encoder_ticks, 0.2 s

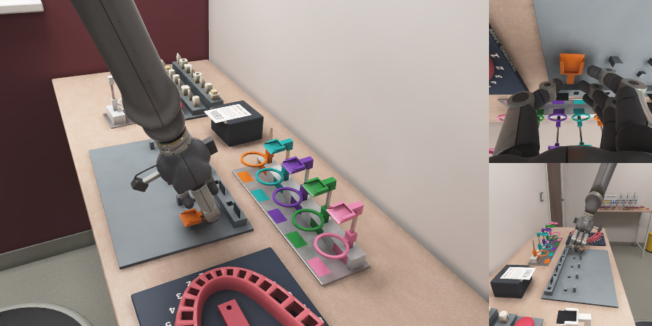R joints 7 49 16 116 -23 0 -97, 589 121 919, 26 22 -94, -54 84 5, 28, tips 0 -27 176, 30 38 178, 0 25 178, -30 38 178. Torso joints 926. Base. Camera 722 -516 1463, -8 83 -56, 99 12 4
2129,2604,2234,3371,1785,2047,947,28,0,-27,176,30,38,178,0,25,178,-30,38,178,926,0,0,2048

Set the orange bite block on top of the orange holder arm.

2122,2623,2226,3361,1784,2041,949,28,0,-27,176,30,38,178,0,25,179,-30,38,178,926,0,0,2048
